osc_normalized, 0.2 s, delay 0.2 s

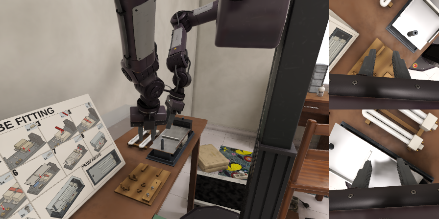R 317 19 101, 23 18 -96, 59 -81 0, 46. L 307 224 138, 20 -26 -95, -81 -58 -1, 30. Base. Camera 24 727 454, 37 -86 -35, -91 -40 2

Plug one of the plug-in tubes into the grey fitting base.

[0.077, -0.059, 0.001, 0.018, -0.009, 0.225, 0.17, -0.030, -0.078, -0.020, -0.018, 0.002, -0.219, 0.45, 0.000, 0.000, 0.000]
